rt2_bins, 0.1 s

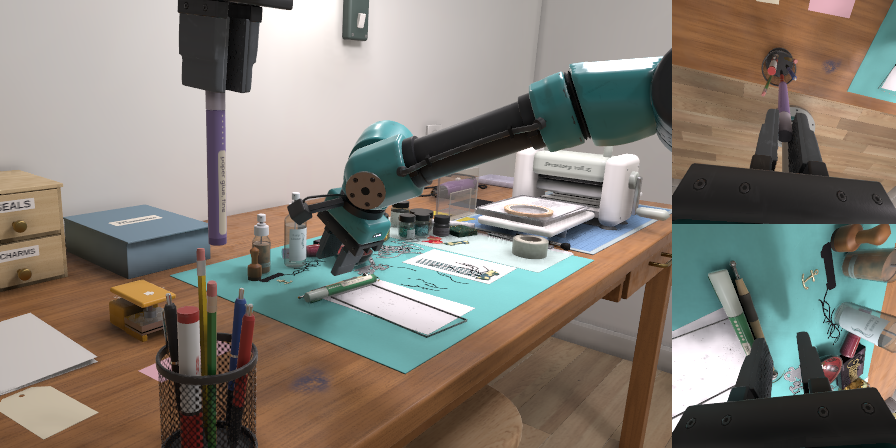R 943 -176 48, 46 -8 -89, 87 -14 46, 28. L 760 217 320, 10 0 -99, -1 -100 0, 14. Camera 412 523 322, 59 -77 -24, -79 -61 3

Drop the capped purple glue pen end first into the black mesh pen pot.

0 128 128 128 128 128 128 179 128 129 121 128 128 128 232
